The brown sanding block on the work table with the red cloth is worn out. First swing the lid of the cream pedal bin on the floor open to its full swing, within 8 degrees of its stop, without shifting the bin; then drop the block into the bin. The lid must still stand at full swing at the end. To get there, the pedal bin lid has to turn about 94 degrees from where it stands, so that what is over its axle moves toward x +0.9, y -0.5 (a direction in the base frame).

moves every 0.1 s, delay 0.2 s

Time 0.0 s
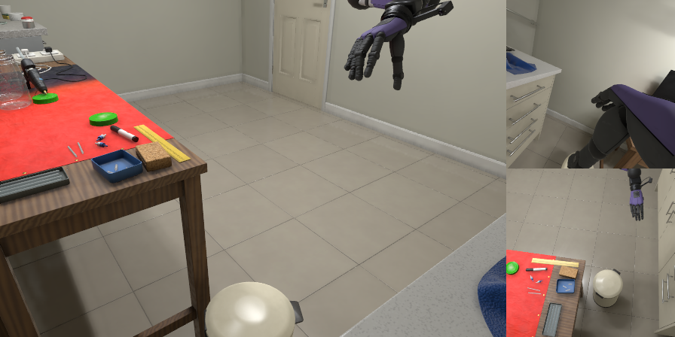C528 R564543428495589456421469447093t515490622i521603619m504605623r487605619l472601598e580507542

hold
R499502500501499502500
R498505499502496505500
R496509499504493508500
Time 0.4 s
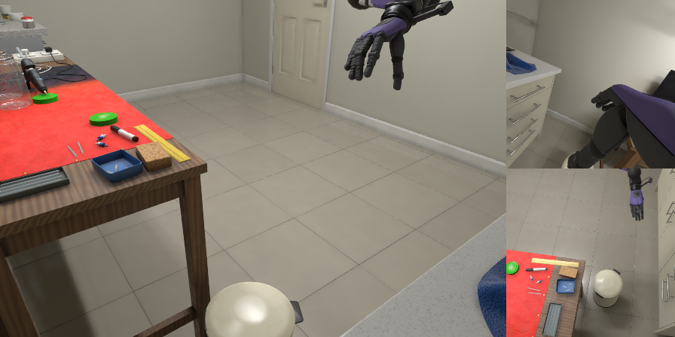C528 R564543428495589456421469447093t515490622i521603619m504605623r487605619l472601598e580507542

R495512499505492510500
R495513499506490512500
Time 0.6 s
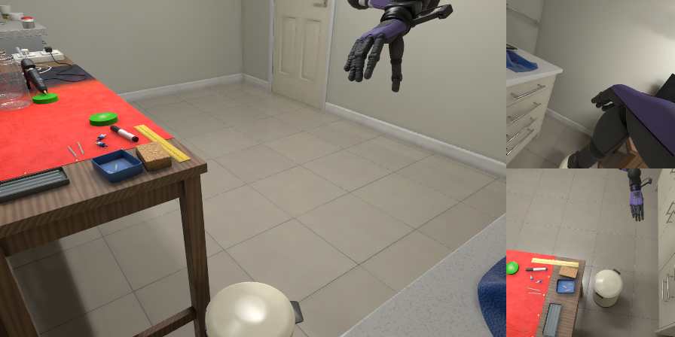C528 R564544428492590457424467444093t515490622i521603619m504605623r487605619l472601598e580507542

R495514498506489513500
R493515499506489514500
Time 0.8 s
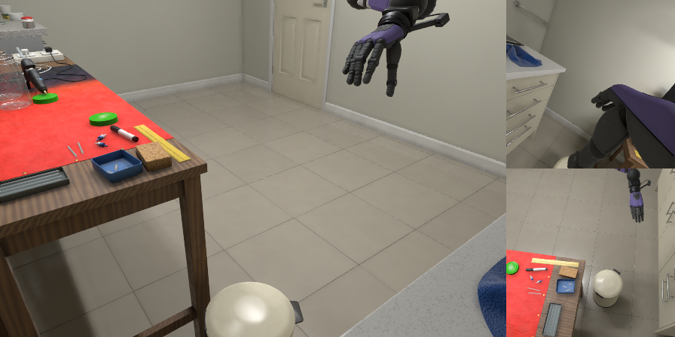C528 R562547428488591460431464438093t515490622i521603619m504605623r487605619l472601598e580507543

R494516498506489514500
R494516499506489514500
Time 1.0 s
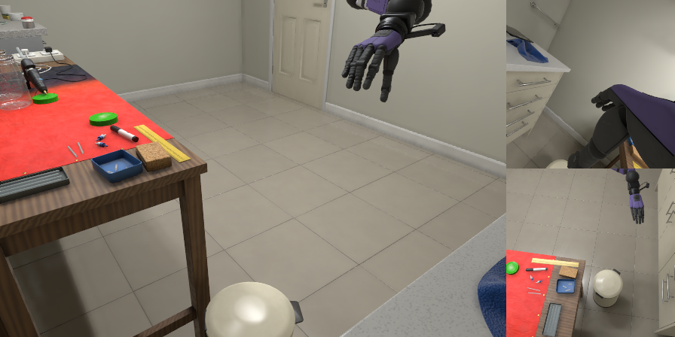C528 R561550428483591463439460431093t515490622i521603619m504605623r487605619l472601598e580507544

R494515499506489514500
R493515499506489514500
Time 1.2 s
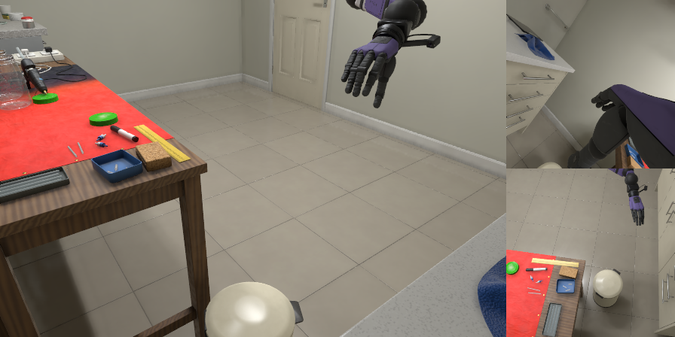C528 R560553428476591465449458425093t515490622i521603619m504605623r487605619l472602598e580507545

R493516499507489514500
R494516499507489513500
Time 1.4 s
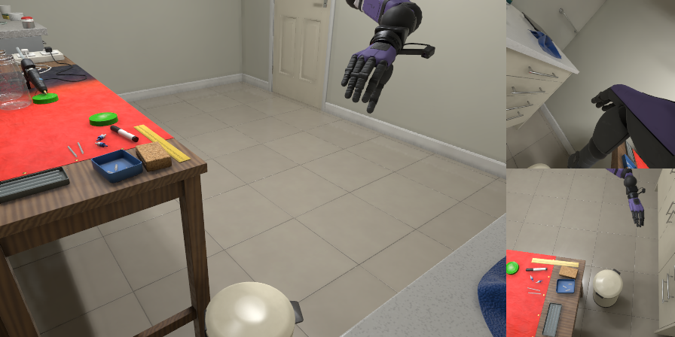C528 R558556428470589467459456420093t515490622i521603619m504605623r487605619l472602598e579507545

R494515499506489513500
R494515499506489514500
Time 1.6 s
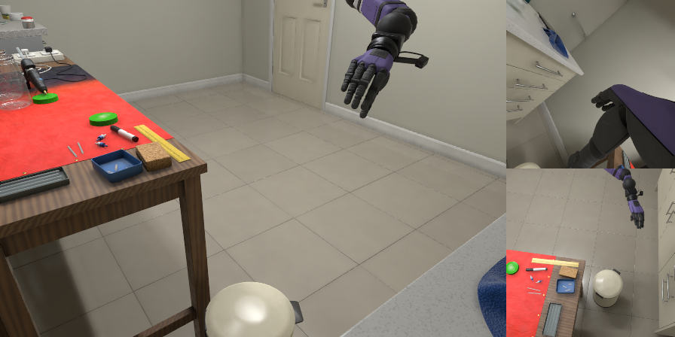C528 R556559427464588469470457415093t515490622i521603619m504605623r487605619l472602598e579507545

R494516499506488514500
R494516499506488514500
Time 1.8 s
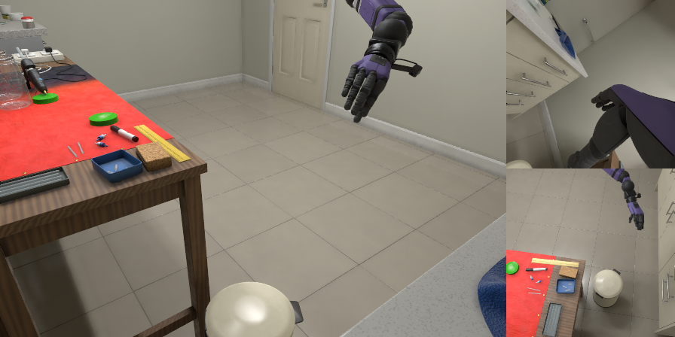C528 R555562427458585469481458411093t515490622i521603619m504605623r487605619l472602598e579507545

R493516499506489513500
R493516499507489514500
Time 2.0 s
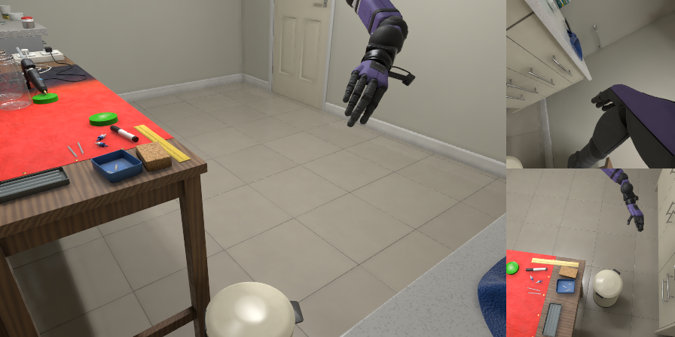C528 R554565427453582469492461408093t515490622i521603619m504605623r487605619l472602598e579507545

R493516499507489514500
R494516500506489514500
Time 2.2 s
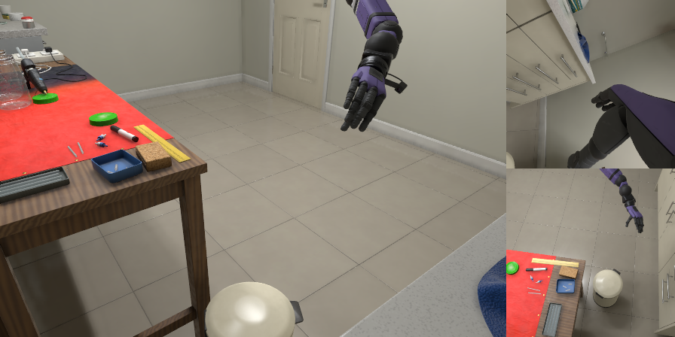C528 R552568427447579469503465406093t515490622i521603619m504605623r487605619l472602598e579507545

R494516500506489513500
R494515499506490513500
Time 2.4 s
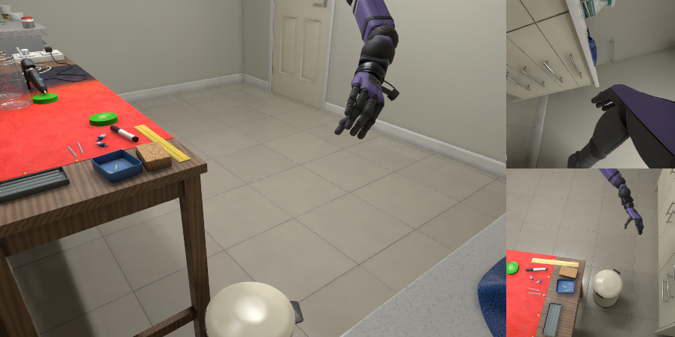C528 R551571427442575468514470406093t515490622i521603619m504605623r487605619l472602598e579507544

R494513499506491512500
R495511499504492509500
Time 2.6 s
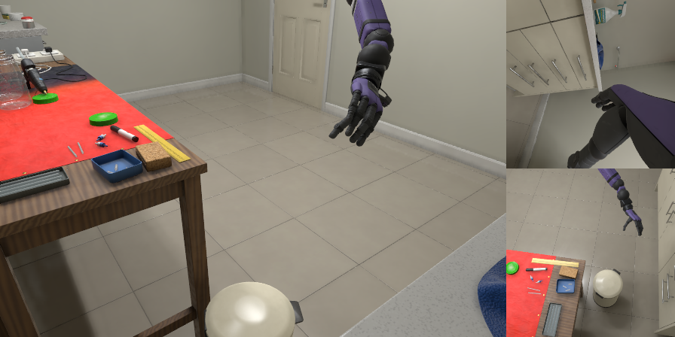C528 R549574426438571466524476406093t515490622i521603619m504605623r487605619l472602598e579507543

R496508500503494506500
R497505500502497504500
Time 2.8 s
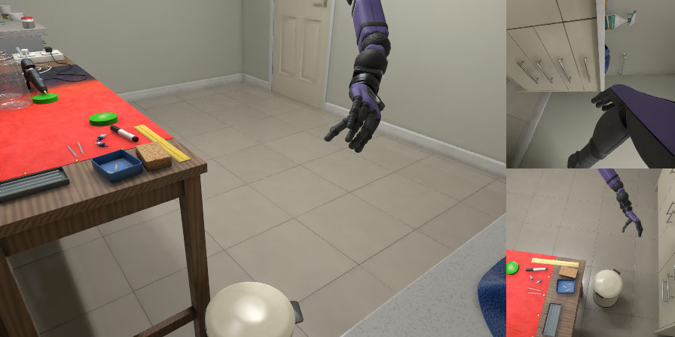C528 R548577426434566465531482407093t515490622i521603619m504605623r487605619l472602598e579507541

R500502500
hold
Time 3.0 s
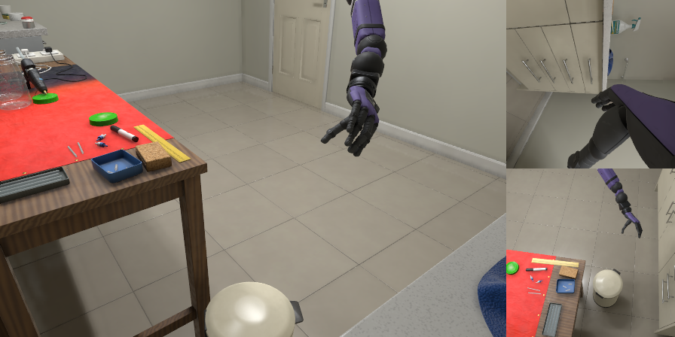C528 R547578426433565463535484408093t515490622i521603619m504605623r487605619l472602598e579507541

hold
hold
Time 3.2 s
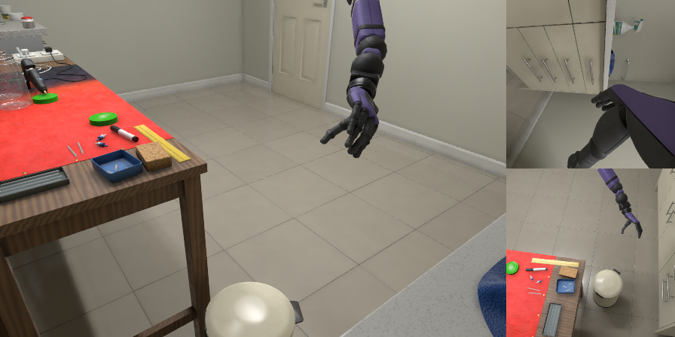C528 R547578426432564464536485408093t515490622i521603619m504605623r487605619l472602598e579507540

hold
R500503500
R500508500e500508500
R500513500e500515501
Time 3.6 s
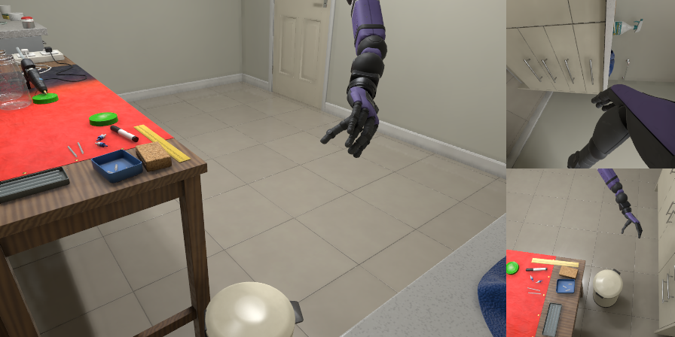C528 R547578426432564464536485408093t515490622i521603619m504605623r487605619l472602598e579507540

R500518500e500521502
R500522500e500522500
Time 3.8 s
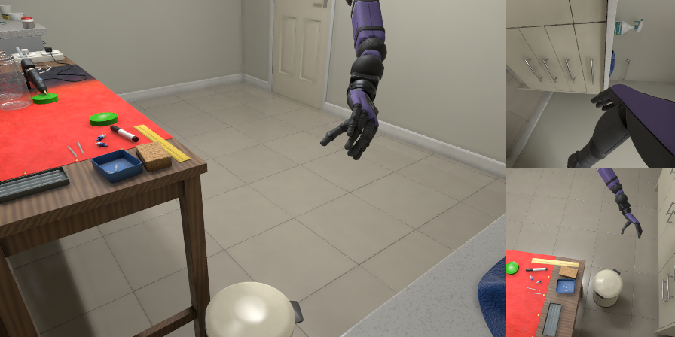C528 R547581426432564464535485408093t515490622i521603619m504605623r487605619l472602598e579508540

R500527500e500523498
R500528500e500523497
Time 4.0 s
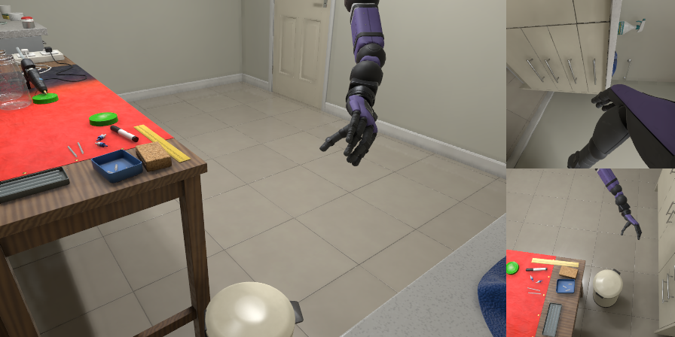C528 R547584426432564464536485408093t515490622i521603619m504605623r487605619l472602598e579512540

R500527500e500523498
R500524499e500523499
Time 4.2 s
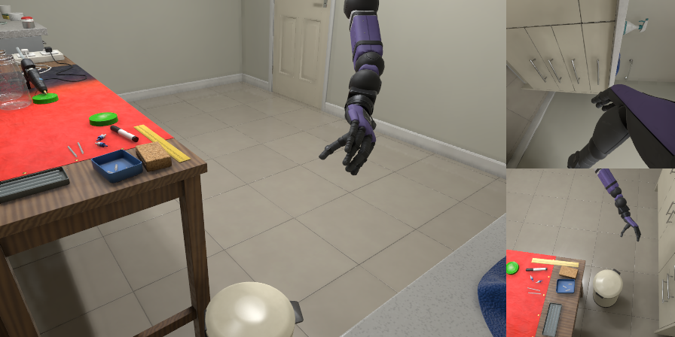C528 R547590426432564464535485408093t515490622i521603619m504605623r487605619l472602598e579517540

R500523500e500523500
R500523500e500523500
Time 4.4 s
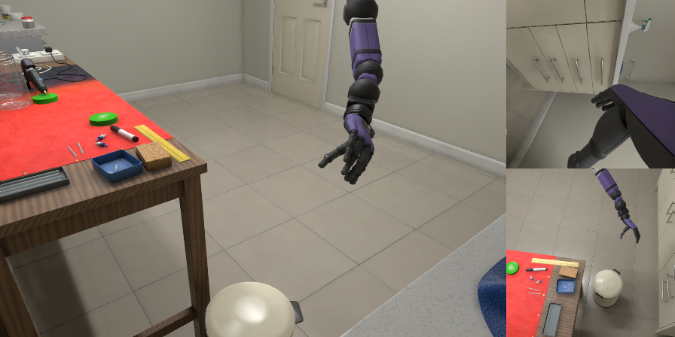C528 R547596426432564464535485408093t515490622i521603619m504605623r487605619l472602598e579521539

R500522500e500523501
R500522500e500523501
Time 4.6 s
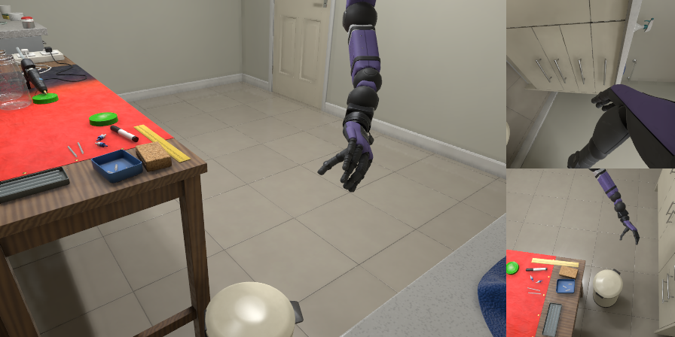C528 R547600426432564464535485408093t515490622i521603619m504605623r487605619l472602598e579526539

R500523500e500523501
R500524500e500523500
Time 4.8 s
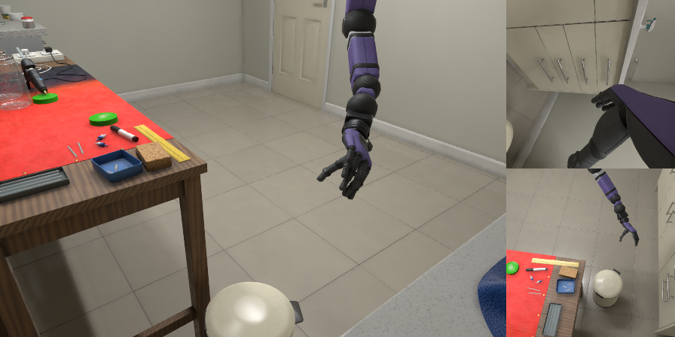C528 R547605426432564464535485408093t515490622i521603619m504605623r487605619l472602598e579531539

R500522500e500523501
R500522500e500523501
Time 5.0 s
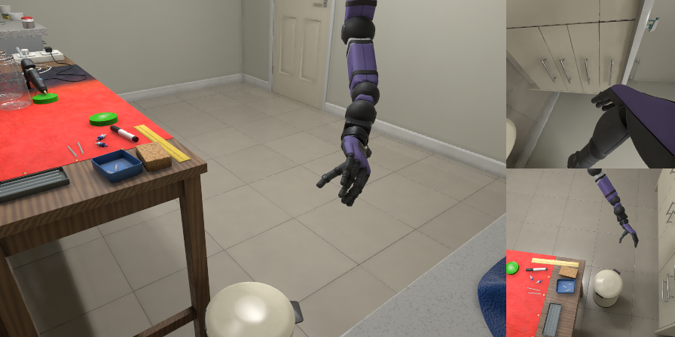C528 R547609426432564464536485408093t515490622i521603619m504605623r487605619l472602598e579535539

R500523500e500523501
R500524500e500523500
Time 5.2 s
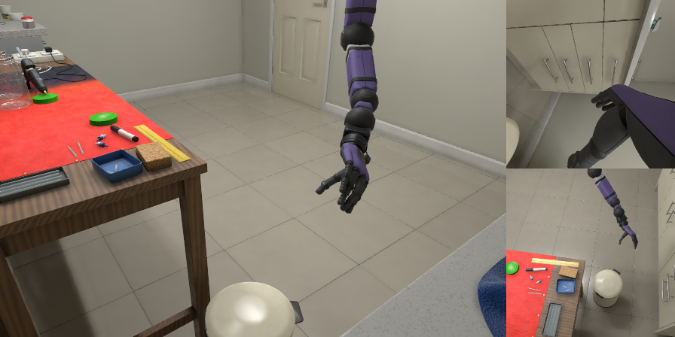C528 R547614426432564464535485408093t515490622i521603619m504605623r487605619l472602598e579540539

R500522500e500523500
R500522500e500522500
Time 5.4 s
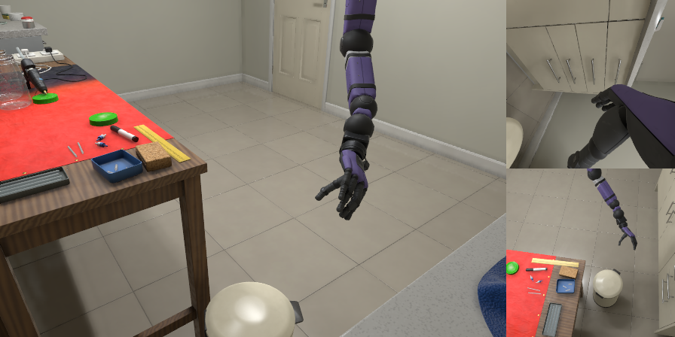C528 R547619426432564464535485408093t515490622i521603619m504605623r487605619l472602598e579544540

R500522500e500522500
R500522500e500522500
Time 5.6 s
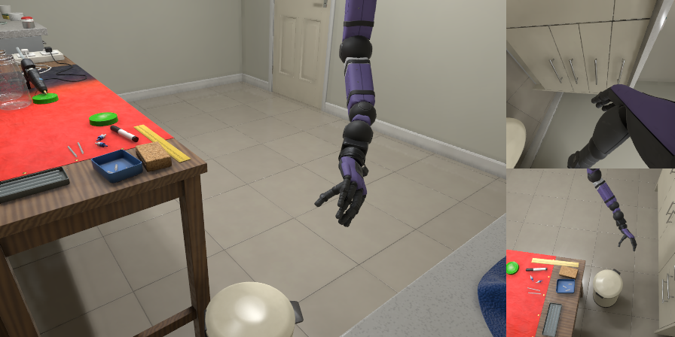C528 R547623426432564464535485408093t515490622i521603619m504605623r487605619l472602598e579549539

R500522500e500522501
R500521500e500522502
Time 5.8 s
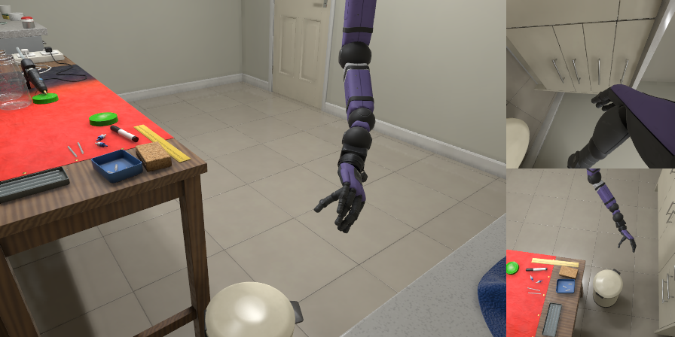C528 R547628426432564464535485408093t515490622i521603619m504605623r487605619l472602598e579553539

R500518500e500523503
R500512500e500519504
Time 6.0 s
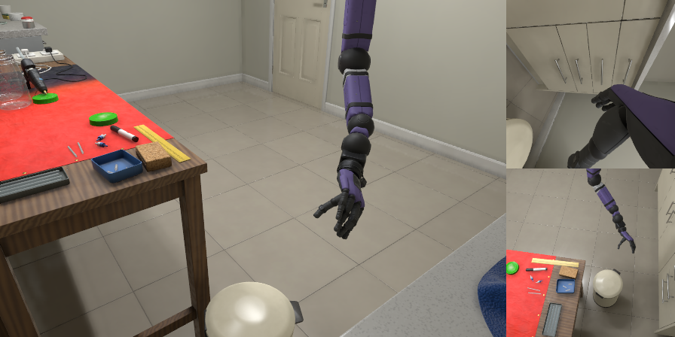C528 R547632426432564464535485408093t515490622i521603619m504605623r487605619l472602598e579558540

R500507501e500511503
hold
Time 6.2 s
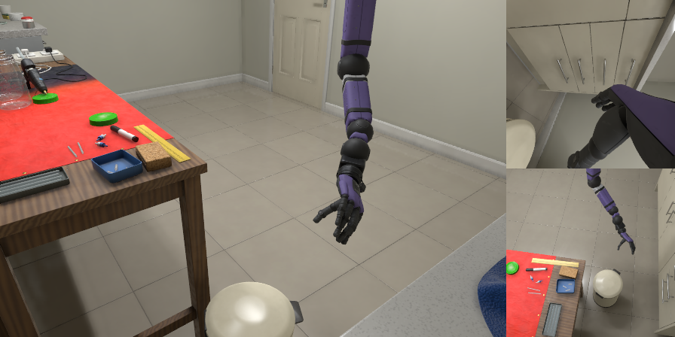C528 R547635426432564464535485408093t515490622i521603619m504605623r487605619l472602598e579563540

hold
R500501500
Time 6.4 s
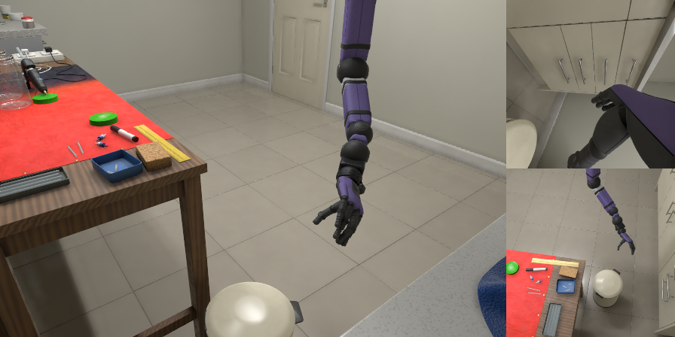C528 R547636426432564464535485408093t515490622i521603619m504605623r487605619l472602598e579565541

hold
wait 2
R500503500
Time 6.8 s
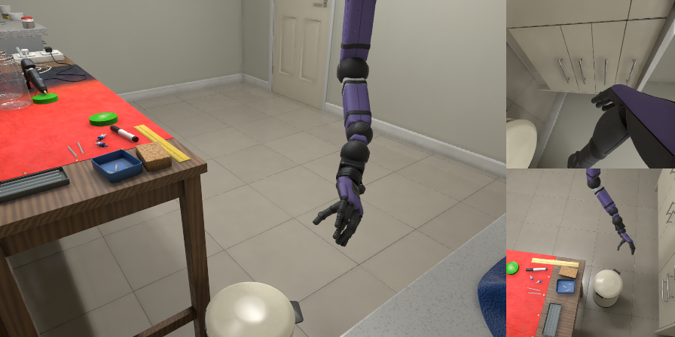C528 R547636426432564464535485408093t515490622i521603619m504605623r487605619l472602598e579565541

R500507500e500507500
R500513500e500513500
R500518500e500520501
